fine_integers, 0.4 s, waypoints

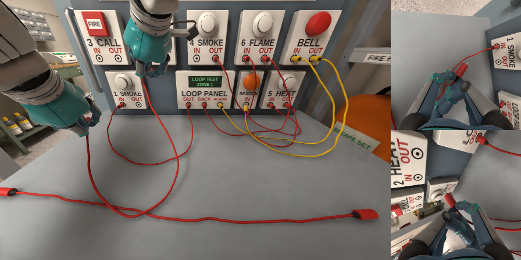R 520 119 200, 64 38 -67, -77 32 -56, 0, tips 0 24 80, 8 0 124, 0 -5 97, -8 0 124. L 432 256 97, 57 23 -79, 63 50 59, 0, tips 0 -23 79, 8 0 123, 0 6 96, -8 0 123. Base. Head 0 32. Camera 166 0 246, 85 0 -53, 0 -100 0
51951,11945,19992,-14627,17854,-1600,0,0,2389,7955,816,0,12378,0,-511,9690,-822,0,12375,43161,25550,9677,12162,23330,6794,0,0,-2314,7920,813,0,12318,0,583,9586,-840,0,12321,0,0,0,-3,5564

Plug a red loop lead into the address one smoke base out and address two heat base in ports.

55103,14755,21926,-14620,17848,-1595,0,0,2277,8373,-217,0,11811,0,-1132,8661,165,0,11820,47452,23415,8960,15952,19628,5335,0,0,-2271,8357,-11,0,11875,0,1161,8579,47,0,11868,-1,4,-7,-3,5554
